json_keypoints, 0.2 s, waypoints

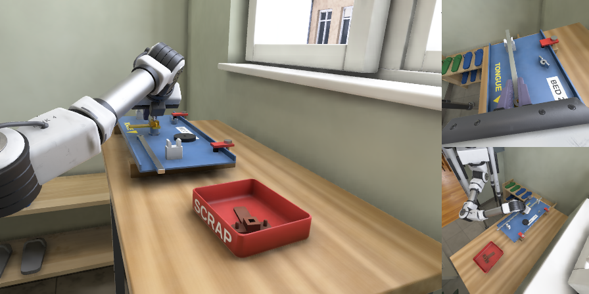R 635 273 42, -27 73 -62, 94 35 0, 11. Camera 789 -559 213, 4 96 -29, 100 -3 5
{"arm": {"points": [667.3, 184.7, 116.9, 620.1, 267.1, 42.0, 649.1, 278.0, 42.0]}}

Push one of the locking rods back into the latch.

{"arm": {"points": [667.1, 184.8, 116.1, 613.5, 264.8, 41.0, 655.7, 280.5, 41.1]}}
